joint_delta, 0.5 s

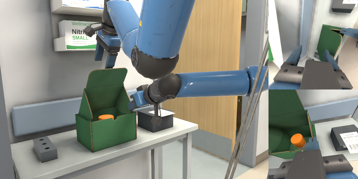R joints -39 -6 94 -57 -51 69, 522 -46 134, 89 -12 -44, -13 -99 1, 2. L joints -24 23 106 -8 -99 -78, 598 22 298, 49 -7 -87, -86 13 -50, 76. Torso joints 781. Base. Camera -74 509 333, 71 -68 -16, -69 -72 -3

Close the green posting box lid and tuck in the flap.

R501501498499501500498 L503484454524477513496 B500500500
